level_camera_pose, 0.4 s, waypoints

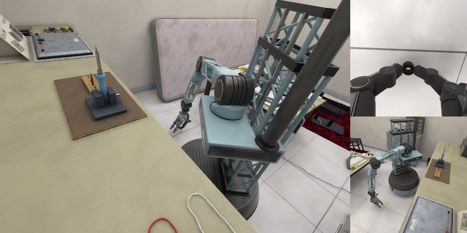R 185 1144 1308, -3 100 -1, -82 -3 -57, 18, tips 0 -22 175, 30 113 166, 0 19 177, -30 109 169. Camera 1209, 6 61 79, 99 -10 0
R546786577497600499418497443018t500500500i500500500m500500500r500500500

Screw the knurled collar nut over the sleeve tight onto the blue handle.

R546761577497600498418496443003t500506498i500487508m500490497r500498501
